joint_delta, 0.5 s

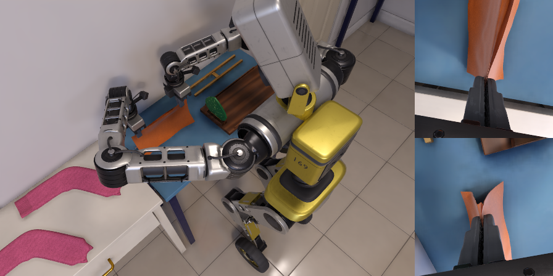R joints 91 -8 -95 63 -87 86 -18, 457 101 888, 0 0 -100, -100 3 0, 2. L joints 108 56 -117 96 99 -77 -55, 463 305 888, 0 0 -100, -100 3 0, 2. Torso joints 358. Base. Camera -206 489 1796, 43 -32 -84, -69 -72 -8

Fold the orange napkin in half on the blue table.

R511499508493506511494499 L510496507492508484495498 T501 B500500500
